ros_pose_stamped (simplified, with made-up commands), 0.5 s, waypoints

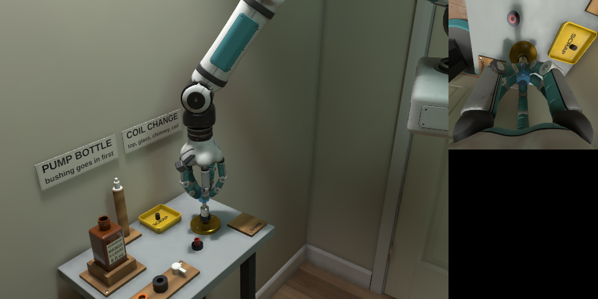R 605 222 105, 0 0 -100, 60 -80 0, 23, tips 0 -19 147, 18 -6 147, 12 16 146, -12 16 147, -18 -6 147. Camera 169 1004 641, 39 -82 -43, -91 -42 -3
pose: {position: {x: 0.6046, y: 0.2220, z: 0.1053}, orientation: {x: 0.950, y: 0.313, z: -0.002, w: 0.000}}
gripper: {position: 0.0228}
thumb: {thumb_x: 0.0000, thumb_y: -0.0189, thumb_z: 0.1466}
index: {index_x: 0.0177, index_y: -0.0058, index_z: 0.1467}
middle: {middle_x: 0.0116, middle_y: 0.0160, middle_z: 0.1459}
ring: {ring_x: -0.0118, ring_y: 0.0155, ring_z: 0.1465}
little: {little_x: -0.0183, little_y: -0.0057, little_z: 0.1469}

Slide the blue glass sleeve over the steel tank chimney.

pose: {position: {x: 0.6039, y: 0.2230, z: 0.0887}, orientation: {x: 0.950, y: 0.312, z: 0.000, w: 0.000}}
gripper: {position: 0.0081}
thumb: {thumb_x: 0.0000, thumb_y: -0.0110, thumb_z: 0.1426}
index: {index_x: 0.0054, index_y: -0.0020, index_z: 0.1401}
middle: {middle_x: 0.0047, middle_y: 0.0072, middle_z: 0.1405}
ring: {ring_x: -0.0043, ring_y: 0.0060, ring_z: 0.1403}
little: {little_x: -0.0056, little_y: -0.0021, little_z: 0.1402}
